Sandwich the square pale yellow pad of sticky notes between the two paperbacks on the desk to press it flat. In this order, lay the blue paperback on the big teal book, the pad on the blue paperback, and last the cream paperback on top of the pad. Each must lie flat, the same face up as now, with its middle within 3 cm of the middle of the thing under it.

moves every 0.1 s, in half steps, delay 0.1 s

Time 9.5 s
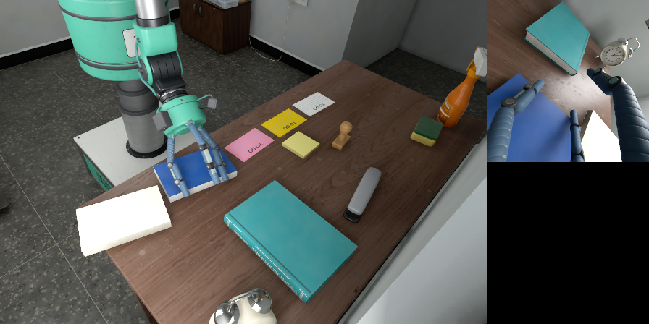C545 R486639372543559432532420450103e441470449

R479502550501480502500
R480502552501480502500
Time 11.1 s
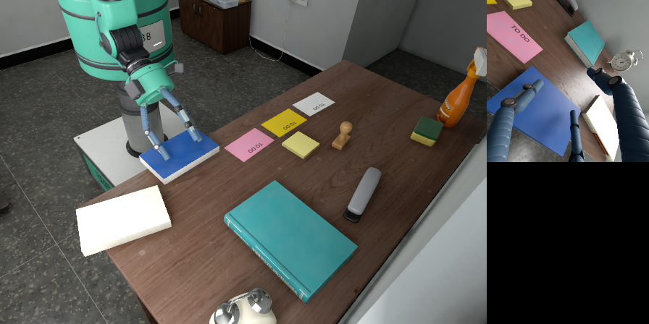C545 R468633400555561443542421456092e424461454

R426502574
R432506573500502500497
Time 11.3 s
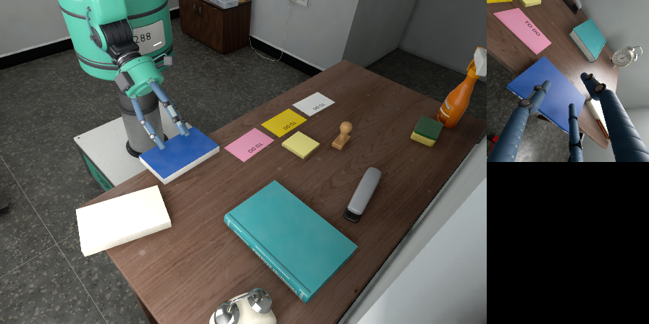C545 R460633408555562443543421456073e418460455

R450522552
R470544531498500497500
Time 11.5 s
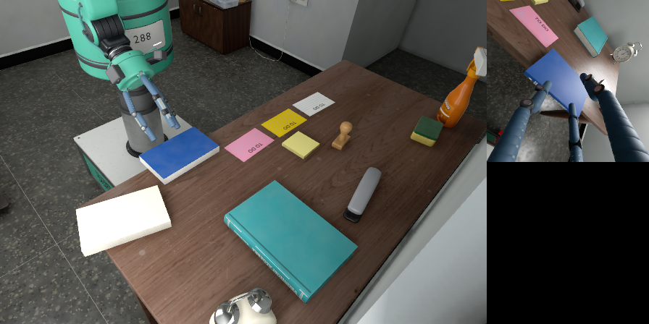C545 R454635414554561443542421456071e414462454

R487558513495500496500
R496562505494500494500
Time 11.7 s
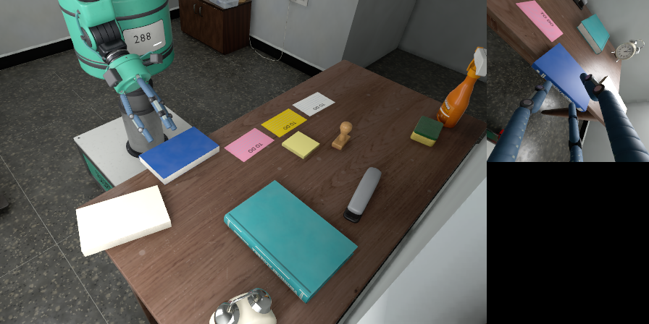C545 R452641416556560442541420457071e412469450

R506546494487500487500
R512528485478500480500
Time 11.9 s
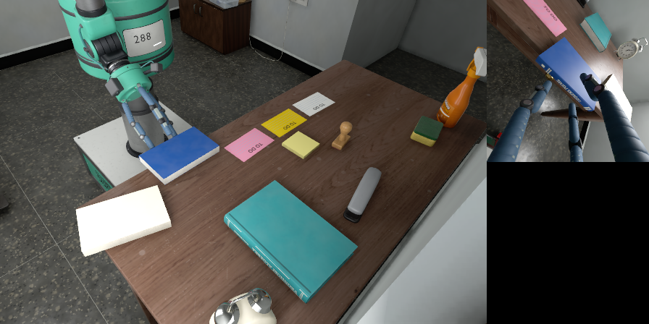C545 R453646415558555440538416460071e411479445

R516514483475500478500
R517508482474500476500
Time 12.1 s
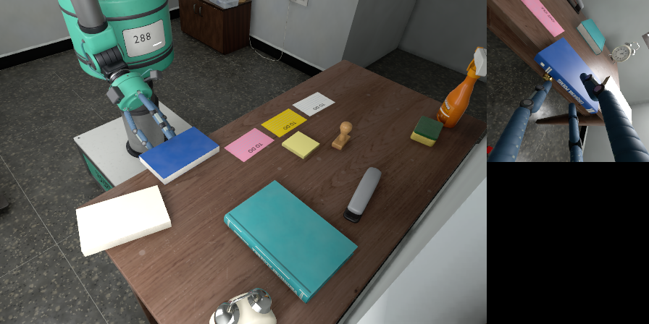C545 R455648414562545436531411468071e410489442

R516506481473502475500
R516506483474502474500
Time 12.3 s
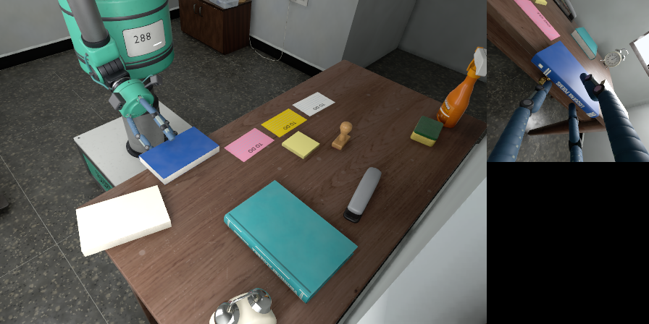C545 R456649412565533432523406476071e409499440

R511504491482500483500
hold
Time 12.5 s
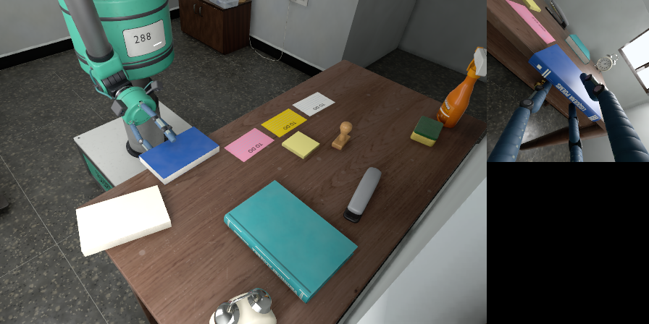C545 R458650410567523430516403483071e409507439

hold
R499498498500500500460
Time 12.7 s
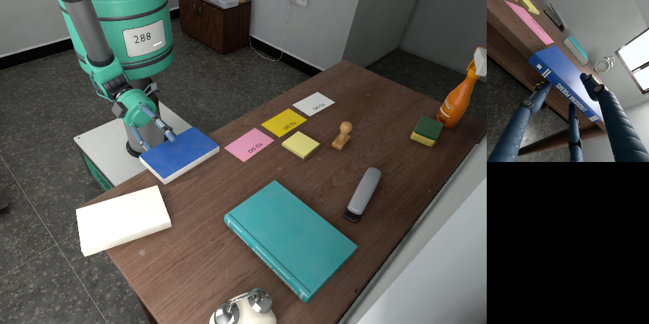C545 R458650411568522430516403484071e409508439

R500498500500500500460
R500500500500500500460
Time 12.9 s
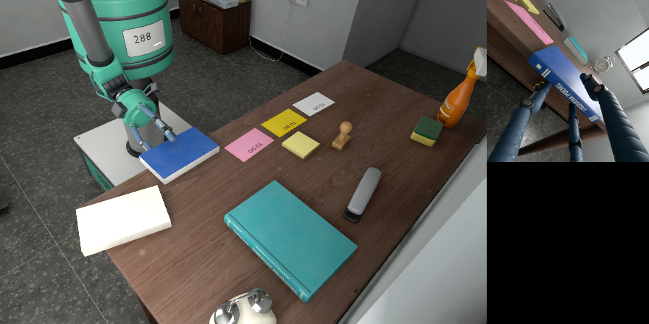C545 R458649410568522430516403484071e409507439

R502500499
R502500499500500500460
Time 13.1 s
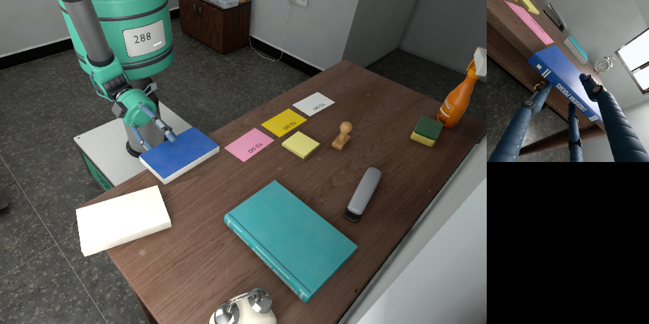C545 R458650410568522430516403484047e409507439

R500498500500500500460
R498496501501500502490
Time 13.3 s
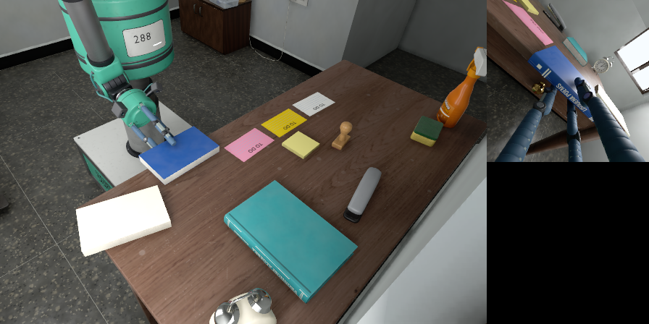C545 R458649410568522430515402485041e409508439

R498474501501500502490
R502448499504500502490
